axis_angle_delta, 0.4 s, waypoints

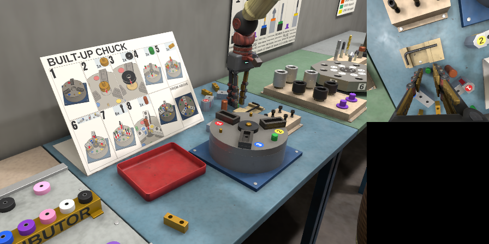R 708 44 31, 0 1 -100, 0 100 1, 30. Camera -93 780 507, 75 -47 -47, -53 -85 1

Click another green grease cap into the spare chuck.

position: 0.0 0.0 -0.6; rotation: -0.18 -0.98 0.05 0.1
